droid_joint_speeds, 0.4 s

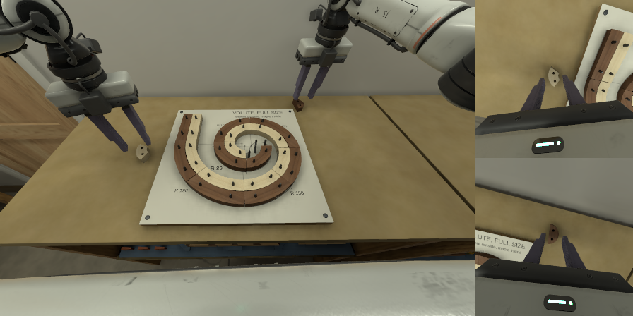R joints 99 23 -92 44 -87 91 -163, 651 -255 54, 10 1 -99, 7 -100 0, 43. L joints 111 54 -101 106 -77 92 -109, 440 259 54, 0 0 -100, 35 -94 0, 47. Torso joints 285. Base. Head -2 53. Camera 144 -3 366, 60 -2 -80, -4 -100 0

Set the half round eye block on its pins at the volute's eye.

[0.00, 0.00, 0.00, 0.00, 0.00, 0.00, 0.00, 0.66, -0.03, 0.01, -0.01, 0.01, -0.03, -0.03, 0.00, 0.63, 0.000, 0.000, 0.000, 0.000, 0.00, 0.00]
